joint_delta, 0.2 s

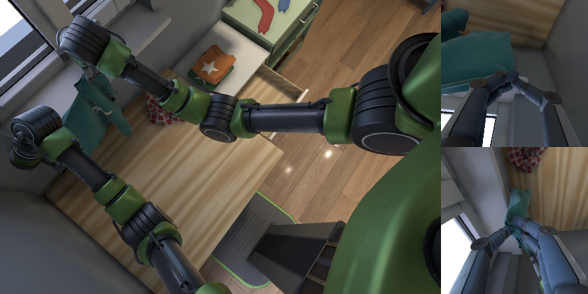R joints -20 44 85 -17 -80 -154, 740 -12 1244, 19 9 -98, -97 15 -18, 0, tips 0 -5 146, 12 4 146, -12 6 148. L joints -5 35 81 -43 -99 -85, 728 249 1133, 37 3 -93, -10 99 -1, 0, tips 0 2 140, 12 -2 143, -12 -9 145. Torso joints 773. Base. Camera 210 106 1918, 15 -24 -96, -79 -61 3

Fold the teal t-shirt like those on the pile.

R500504501500494498500t500529482i500480489m500477487 L500504502499496496500t500487493i500510495m500516493 T475 B500500500
